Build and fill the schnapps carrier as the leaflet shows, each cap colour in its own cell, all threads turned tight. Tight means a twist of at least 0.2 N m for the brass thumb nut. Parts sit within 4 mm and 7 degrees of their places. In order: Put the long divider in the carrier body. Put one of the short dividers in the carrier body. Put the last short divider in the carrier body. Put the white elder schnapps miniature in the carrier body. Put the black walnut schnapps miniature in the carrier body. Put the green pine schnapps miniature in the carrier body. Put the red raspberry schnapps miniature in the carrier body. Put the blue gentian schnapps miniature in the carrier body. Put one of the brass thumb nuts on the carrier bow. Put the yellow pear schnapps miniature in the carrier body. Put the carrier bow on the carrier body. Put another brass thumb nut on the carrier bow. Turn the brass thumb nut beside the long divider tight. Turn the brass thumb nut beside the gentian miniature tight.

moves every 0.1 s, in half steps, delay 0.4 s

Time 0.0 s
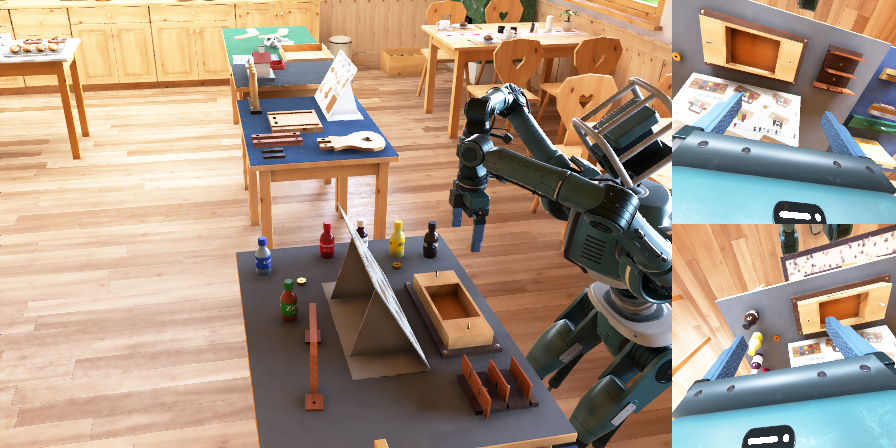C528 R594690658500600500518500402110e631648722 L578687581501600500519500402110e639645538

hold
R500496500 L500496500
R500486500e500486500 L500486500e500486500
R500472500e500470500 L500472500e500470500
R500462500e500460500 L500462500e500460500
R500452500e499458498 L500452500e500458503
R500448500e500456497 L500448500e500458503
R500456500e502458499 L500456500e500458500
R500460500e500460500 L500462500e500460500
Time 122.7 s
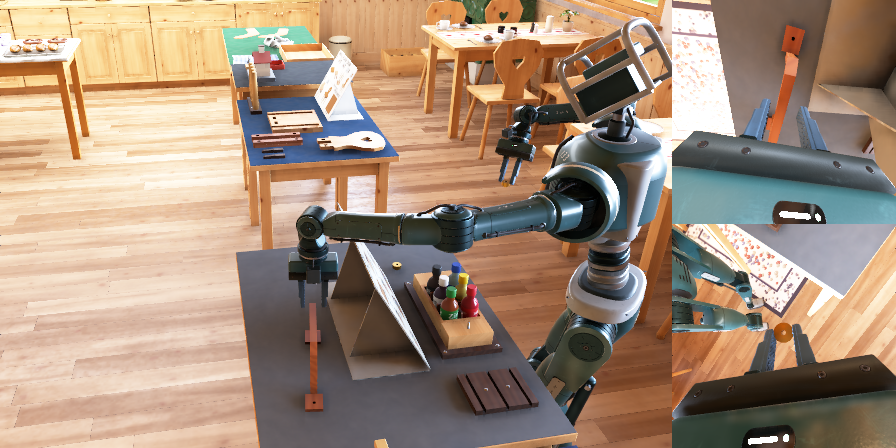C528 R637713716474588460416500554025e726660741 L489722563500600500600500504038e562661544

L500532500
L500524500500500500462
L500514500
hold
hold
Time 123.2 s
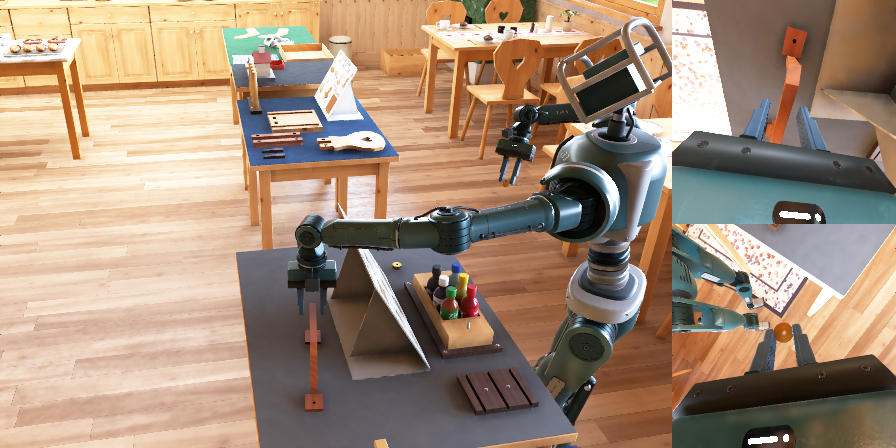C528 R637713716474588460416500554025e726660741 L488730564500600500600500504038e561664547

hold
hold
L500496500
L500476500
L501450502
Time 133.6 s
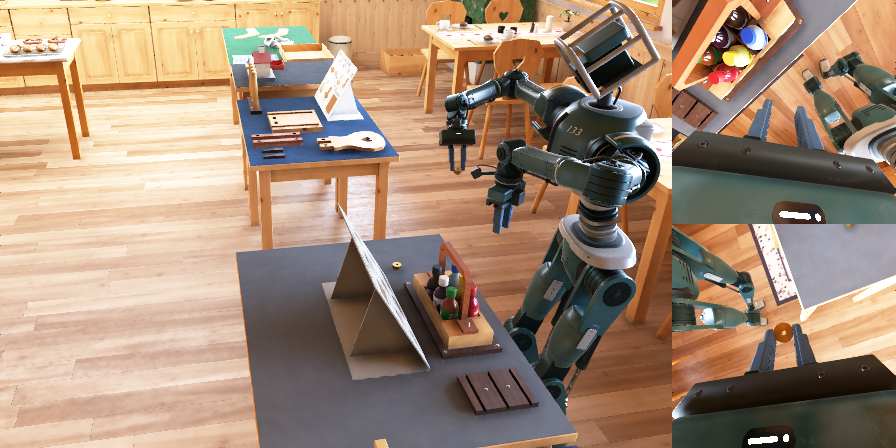C528 R602713739502588453400500496025e660660811 L611705625500600500570500572032e643641557

B500485520
B500489515
B500492511
B500495506
hold
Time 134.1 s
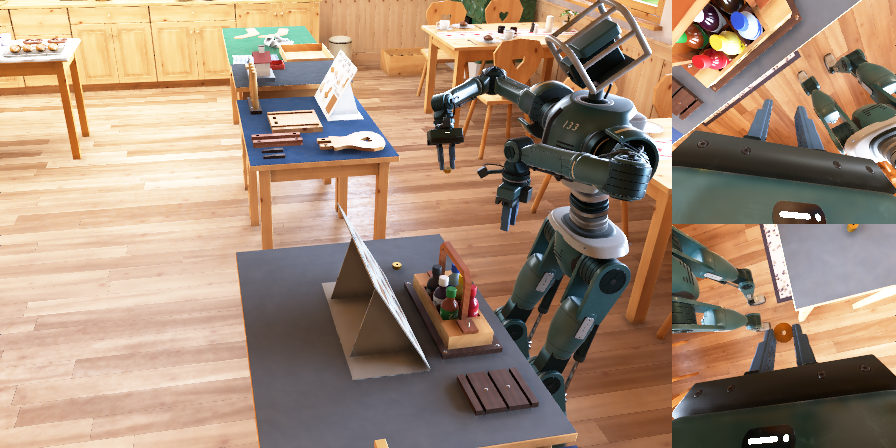C528 R594713741508588453401500484025e643660820 L617705629500600500560500580032e657641565

hold
hold
hold
hold
R496496515 L483512510501492504513
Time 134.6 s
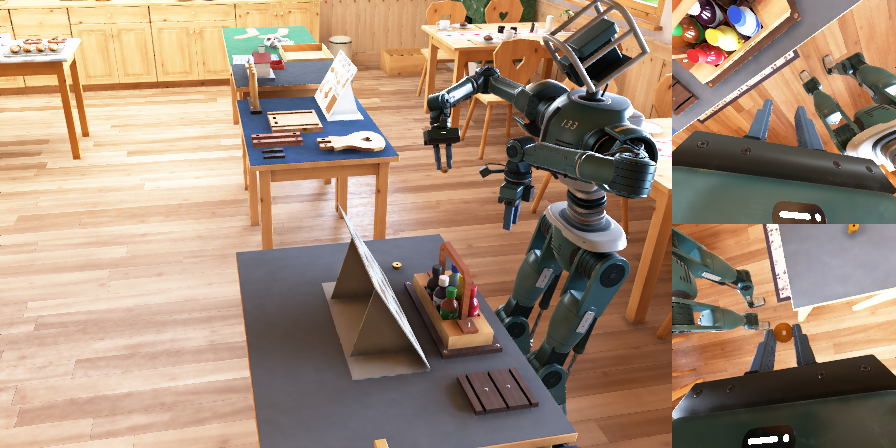C528 R591713742509588454402500480025e637660822 L618705630500600500558500582032e661641568

R494494529 L464526521503484508500
R494498529 L442540532504476509500
R495504521 L424550542505468514500
L414558548505462516500
L410560550506460518500
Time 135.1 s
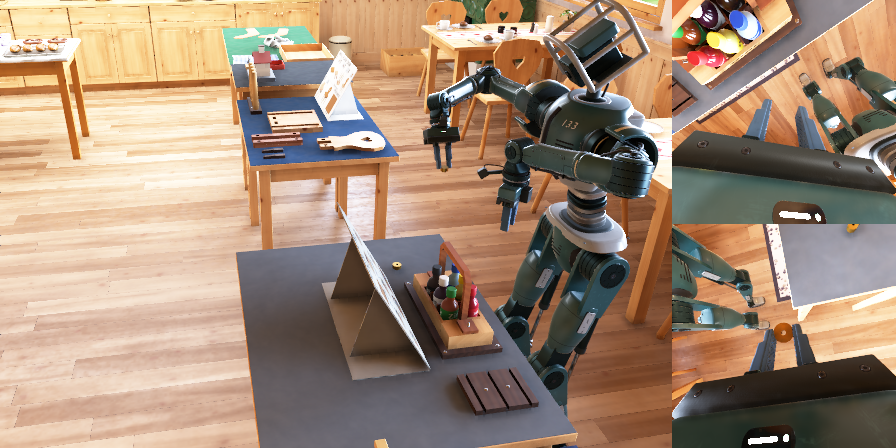C528 R591713744509588454402500481025e638661822 L616707631498600500554501584039e659641568

R500500500 L409560548504460519500e425522557
L411560547504462519500e430522560
L409560548502462520500
L411560547500460520500
L411560547500460520500
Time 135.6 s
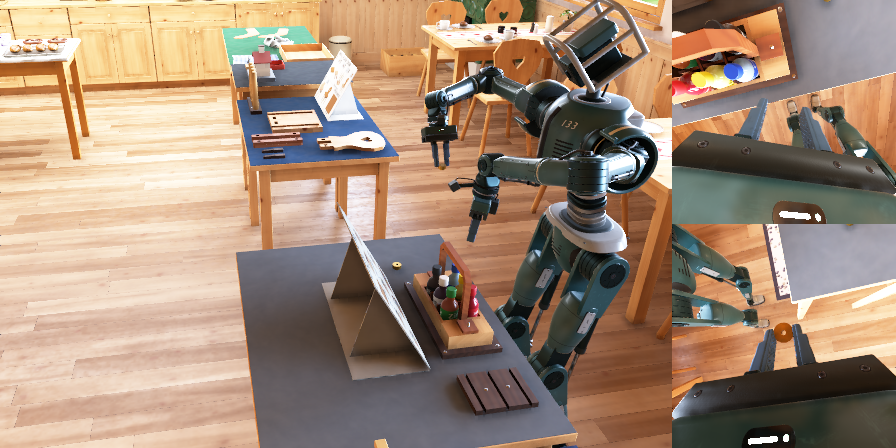C528 R590713747509588454402500481025e641661823 L594722644484599502524502597045e641645578

L410558546498462521500
L410558546497462520500
L413556543497462520500
L424550538497466517500
L439542532498474514500
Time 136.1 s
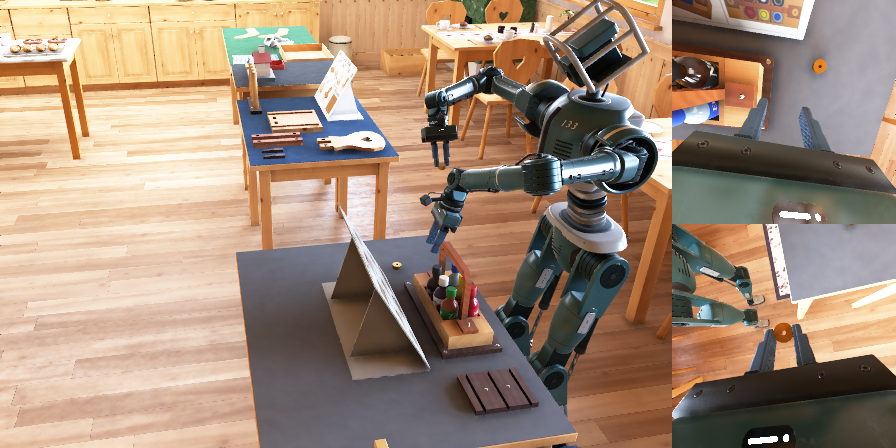C528 R590713747509588454402500481025e641661823 L569738657468595494487502599045e622654598

L461536518498484511500
L481530508499492506500
L494516502
hold
hold
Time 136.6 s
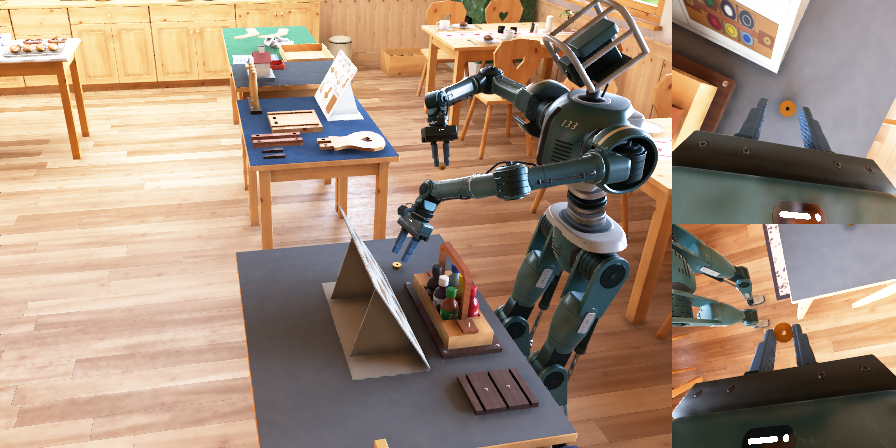C528 R590713747509588454402500481025e641661823 L551751667460590481459501591045e613669622

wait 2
L503502500498500501500
L504506502e499496506
L504508502
L501508502
L500510500
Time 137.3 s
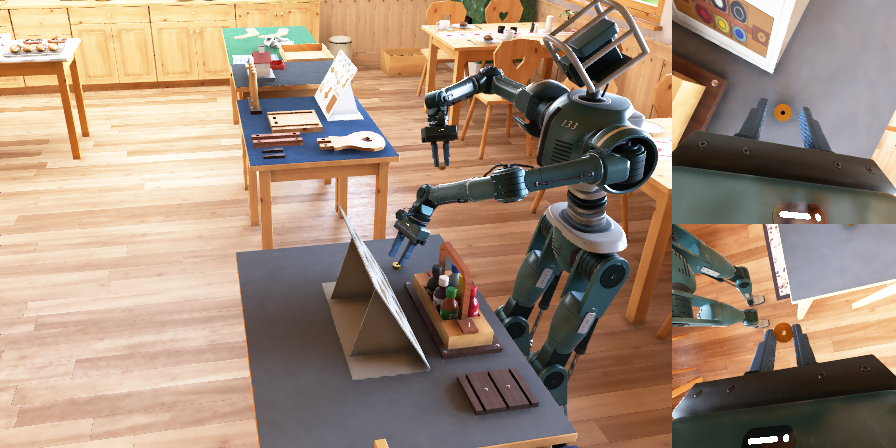C528 R590713747509588454402500481025e641661823 L548755668458589480456500590045e613673626

L500510500
L500510500
L500508500
L499508498
L499508498
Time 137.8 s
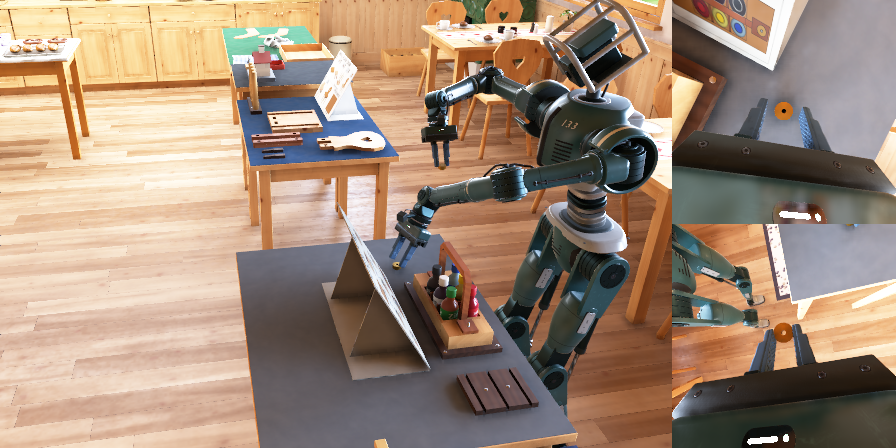C528 R590713747509588454402500481025e641661823 L549757669458588479456500590045e613673627

L500510500
L501510502
L502508499
L500506500
L500506500
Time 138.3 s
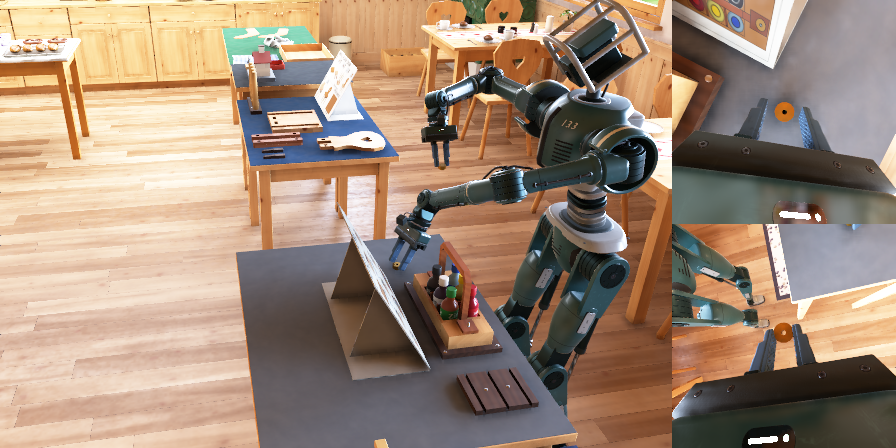C528 R590713747509588454402500481025e641661823 L549760669458588479456500590045e613675628

L500508500
L500508500
L500500500
hold
hold
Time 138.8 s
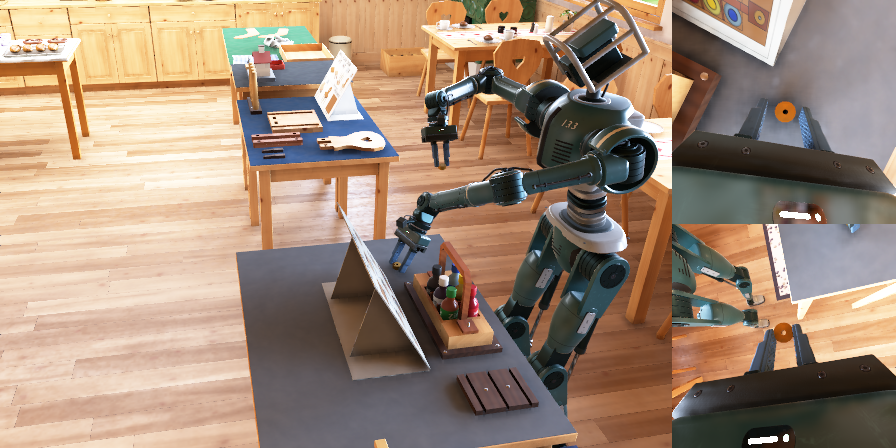C528 R590713747509588454402500481025e641661823 L549762669458588479456500590045e613676628

hold
hold
hold
L500500500500500500460
L500500500500500500460
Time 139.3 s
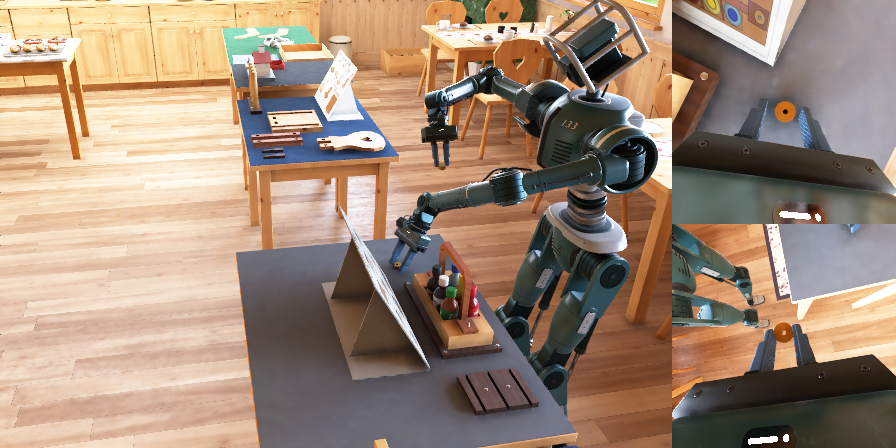C528 R590713747509588454402500481025e641661823 L549762669458588479456500590045e613676628

L500500500500500500460
L499500498500500500467
hold
hold
L500492500
L500470500
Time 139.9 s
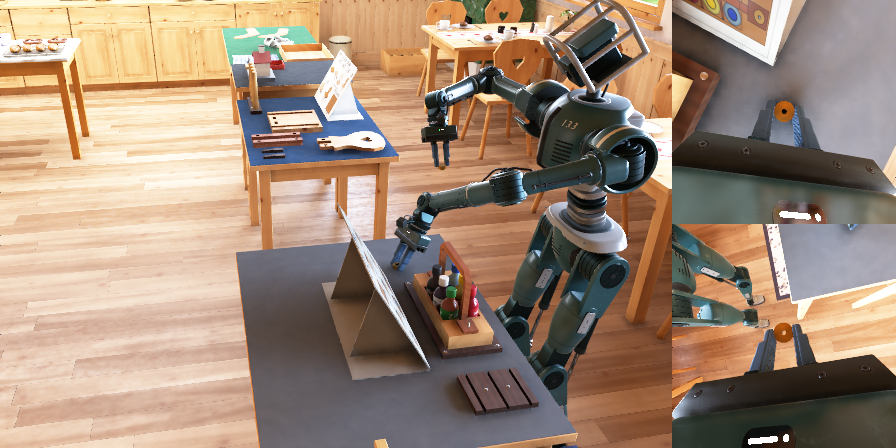C528 R590713747509588454402500481025e641661823 L549762669458588479456500590026e613676628

L500442500
L502410499
L502388496
L502382482500506500500
L505394459500518500500
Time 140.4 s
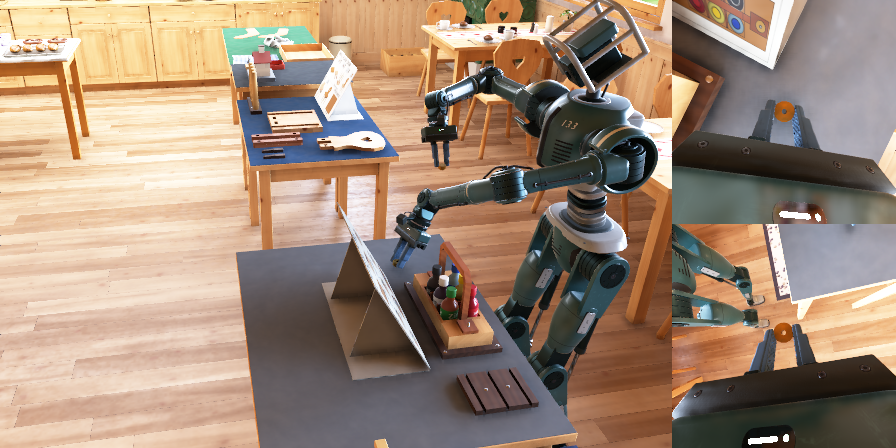C528 R590713747509588454402500481025e641661823 L549759669458588479456500590025e613675627

L508420425502532499500e534440404
L510446399502540499500
L514460386499546498500
L517464387499548498500
L522464388500548500500
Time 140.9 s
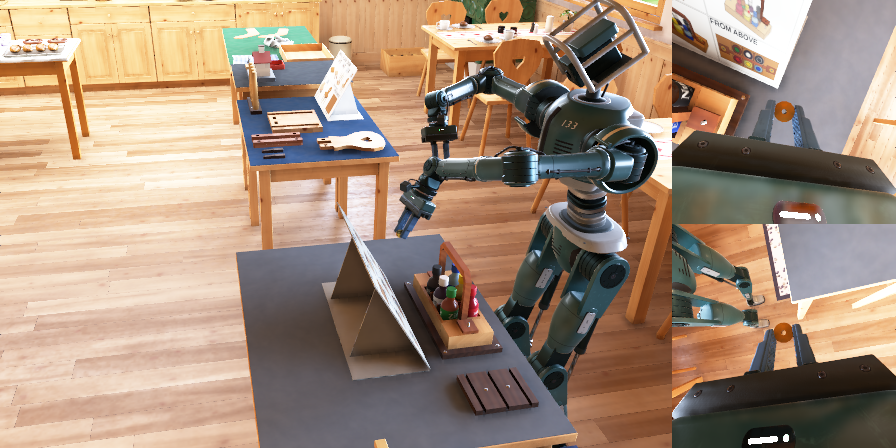C528 R590713748509588454402500481025e641661823 L550729662455588483465500594025e614657615

L526464390500548500500e592494406
L535464391500548500500e593498420
L543464395500548500500e592506433
L551466396500548500500e591514444
L558464399499548498500e586516455
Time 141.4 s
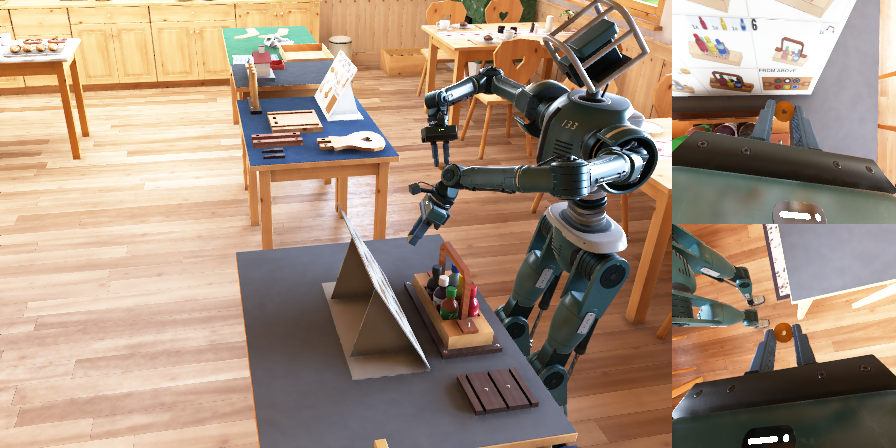C528 R590713747509588454402500481025e641661823 L554718631453588504508500600025e634650584

L563464403499548498500e583514465
L568468404500548500500e574514473
L570472405500548500500e565514480
L567484412499546498500
L552522432499536498500
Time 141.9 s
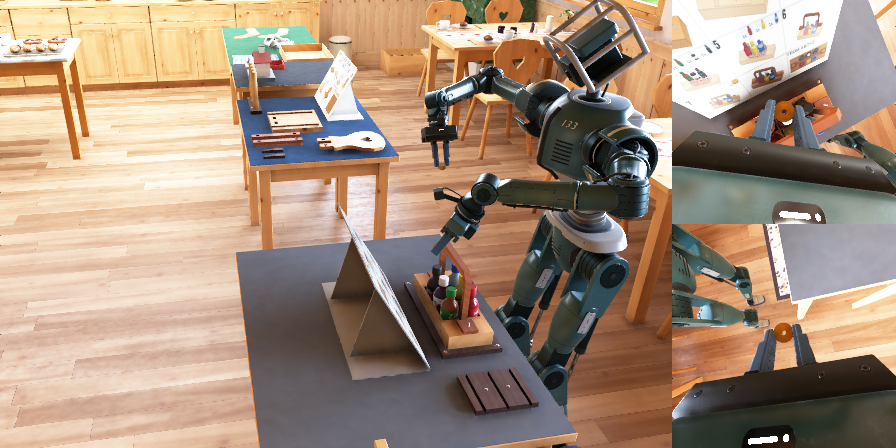C528 R590713747509588454402500481025e641661823 L568707602459588524551500586025e659652566

L534558455499524498500
L516580478
L504588495
L500590500497500500500
L500588500
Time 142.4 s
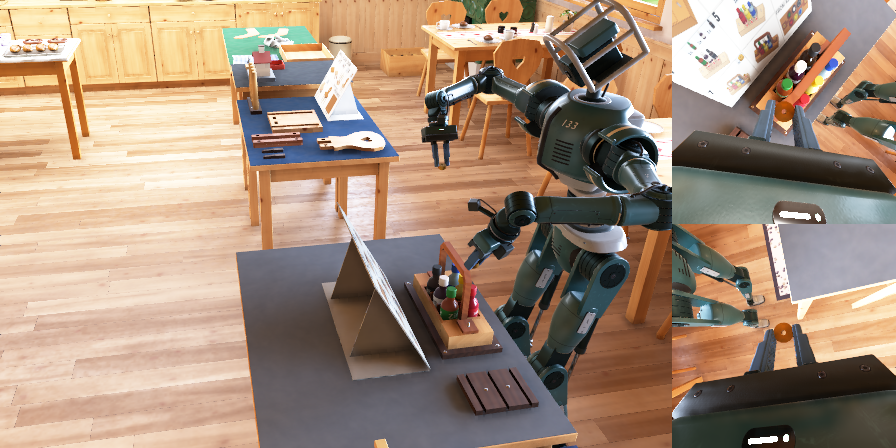C528 R590713747509588454402500481025e641661823 L584706580471588538580500560025e675656561

L500586500
L502578499e482512503
L502558499e481510504
L500536500
L500518500
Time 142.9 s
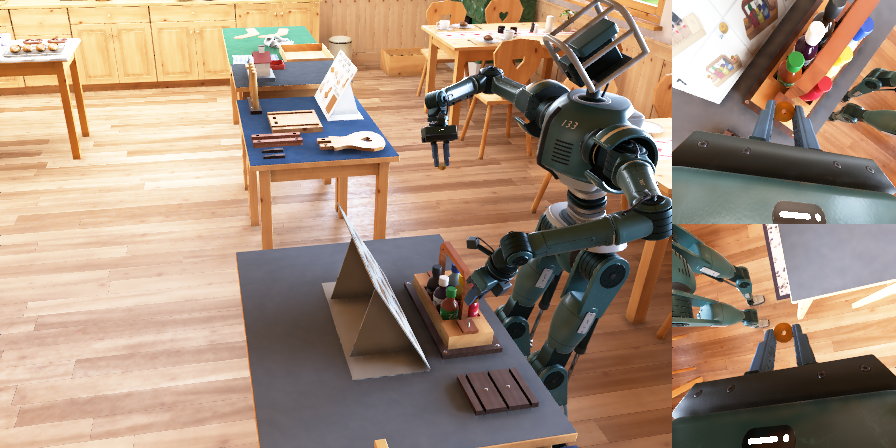C528 R590713747509588454402500481025e641661823 L585728578473588538581500558025e674662561

hold
hold
hold
L500502503
L496504505
